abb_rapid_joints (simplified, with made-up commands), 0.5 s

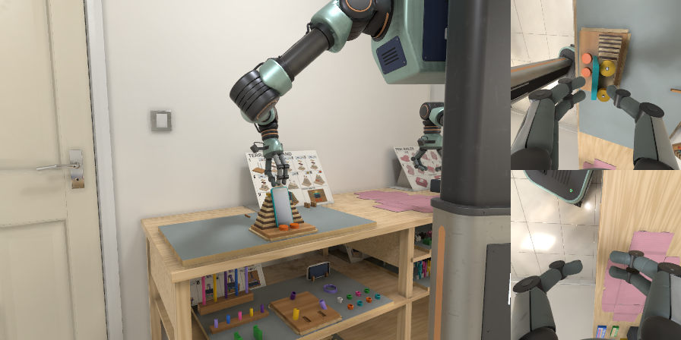R joints 4 -2 111 -2 -115 -31, 422 -229 192, 0 0 -100, 87 50 0, 35, tips 0 -26 130, 12 26 131, -12 25 131. L joints -14 50 110 59 -101 -139, 303 397 184, -25 -11 -96, 87 41 -27, 30, tips 0 24 145, 12 -23 147, -12 -23 147. Torso joints 870. Base. Camera -700 537 326, 99 -7 -10, -7 -100 -2
T_ROB_R: MoveAbsJ [3.9,-2.0,110.9,-2.2,-114.7,-30.6], v10, fine, tool0;
T_ROB_R: g_MoveTo 34.5;
T_ROB_R: Set_thumb [0.0,-26.3,129.6];
T_ROB_R: Set_index [11.5,25.8,131.1];
T_ROB_R: Set_middle [-11.5,24.9,130.7];
T_ROB_L: MoveAbsJ [-13.9,50.5,110.2,58.8,-101.4,-138.6], v10, fine, tool0;
T_ROB_L: g_MoveTo 29.9;
T_ROB_L: Set_thumb [0.0,24.2,145.3];
T_ROB_L: Set_index [11.5,-23.0,146.8];
T_ROB_L: Set_middle [-11.5,-22.7,146.7];
Set_torso [869.8];
Set_base [0.0,0.0,0.0];

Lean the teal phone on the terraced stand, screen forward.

T_ROB_R: g_MoveTo 34.6;
T_ROB_R: Set_thumb [0.0,-26.2,129.6];
T_ROB_R: Set_index [11.5,25.3,131.0];
T_ROB_R: Set_middle [-11.5,24.9,130.6];
T_ROB_L: MoveAbsJ [-21.6,63.1,108.5,68.6,-89.6,-139.3], v150, fine, tool0;
T_ROB_L: g_MoveTo 40.0;
T_ROB_L: Set_thumb [0.0,29.2,145.3];
T_ROB_L: Set_index [11.5,-28.0,146.8];
T_ROB_L: Set_middle [-11.5,-27.7,146.7];
